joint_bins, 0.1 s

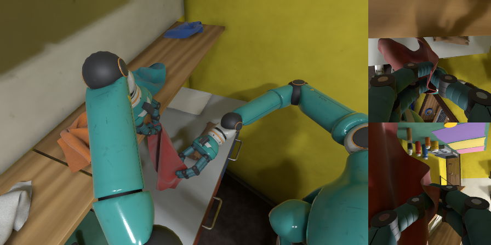R joints 61 64 -55 118 94 -17 -106, 474 -9 1063, 35 90 -26, -93 36 1, 0, tips 0 -4 146, 12 5 147, -12 5 147. L joints 114 33 -55 52 -74 100 -33, 536 -10 1245, 4 -39 -92, 7 -92 39, 0, tips 0 8 145, 12 -3 146, -12 -3 148. Torso joints 481. Base. Camera 235 281 1659, 40 -58 -71, -86 -51 -7

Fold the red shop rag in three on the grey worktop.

129 130 128 129 127 125 124 0 128 128 128 128 128 128 128 128 128 125 133 128 138 128 124 139 0 128 128 128 128 128 128 128 128 128 128 128 128 128
